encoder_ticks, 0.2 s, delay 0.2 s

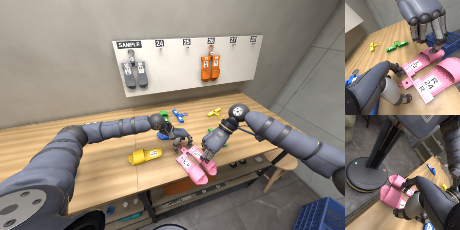R joints 76 27 -80 88 115 -87 -90, 453 -43 68, 5 8 -100, -84 54 0, 55, tips 15 11 125, 24 81 125, 6 82 126, -10 41 63, -22 40 57. L joints 58 49 -72 110 72 -51 20, 484 89 17, -18 -21 -96, -75 66 0, 60, tips 15 -9 124, 24 -84 126, 6 -85 125, -10 -40 66, -21 -39 60. Torso joints 670. Base. Head 19 40. Camera 130 28 541, 73 25 -64, 32 -95 0
2916,2358,1136,3048,3354,1059,1024,55,15,11,125,24,81,125,6,82,126,-10,41,63,-22,40,57,2707,2606,1234,3302,2865,1469,2279,60,15,-9,124,24,-84,126,6,-85,125,-10,-40,66,-21,-39,60,670,0,0,2048,2263,2502

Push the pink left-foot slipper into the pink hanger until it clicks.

2877,2496,1139,3161,3345,1067,989,55,15,11,125,24,81,125,6,82,126,-10,40,66,-21,40,59,2707,2605,1233,3300,2867,1468,2278,60,15,-10,124,24,-84,126,6,-84,126,-10,-40,65,-21,-39,60,670,0,0,2048,2264,2502
